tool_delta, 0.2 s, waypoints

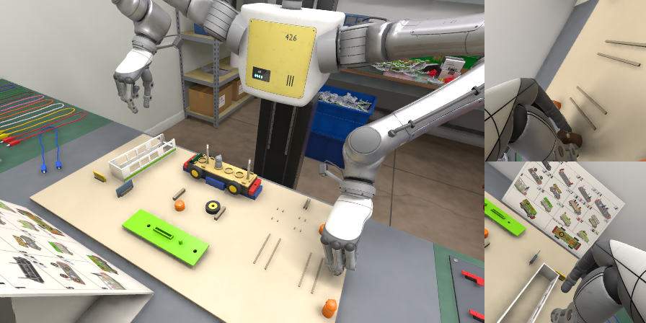R -270 320 677, 0 100 0, -47 0 -88, 14, tips 15 30 134, 16 72 135, 7 47 80, -11 43 71. L 229 470 296, 23 94 -25, 63 5 77, 6, tips 16 -34 134, 17 -64 135, 7 -47 77, -11 -44 69. Base. Camera 505, 4 59 80, 100 -6 0

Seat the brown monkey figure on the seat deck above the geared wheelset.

R500499500500500500499t500500500i500499501m500500499r500500499 L501499500500499499494t501489497i501510497m500500497r500500497 B500500500
